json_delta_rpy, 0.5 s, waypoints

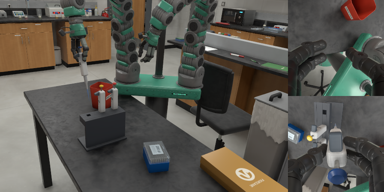R 583 -360 383, 16 17 -97, -68 -70 -23, 19, tips 0 -18 144, 12 19 146, -12 19 146. L 381 -100 353, -15 -37 -92, -80 -49 33, 29, tips 0 24 145, 12 -22 146, -12 -22 146. Camera 1640 -32 678, -92 -4 -40, -6 100 5

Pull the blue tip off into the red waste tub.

{"right": {"position": {"x": -181.9, "y": -50.3, "z": -24.7}, "rotation": {"roll": 9.2, "pitch": -5.7, "yaw": 11.5}, "grip": 0.04, "thumb": {"thumb_x": 0.0, "thumb_y": 28.7, "thumb_z": -15.3}, "index": {"index_x": 0.0, "index_y": -24.9, "index_z": -10.8}, "middle": {"middle_x": 0.0, "middle_y": -24.8, "middle_z": -10.8}}, "left": {"position": {"x": -36.1, "y": -89.4, "z": -47.0}, "rotation": {"roll": -18.1, "pitch": -11.8, "yaw": -22.7}, "grip": 0.24, "thumb": {"thumb_x": 0.0, "thumb_y": 0.4, "thumb_z": 0.1}, "index": {"index_x": 0.0, "index_y": -1.1, "index_z": 0.5}, "middle": {"middle_x": 0.0, "middle_y": -1.1, "middle_z": 0.5}}}
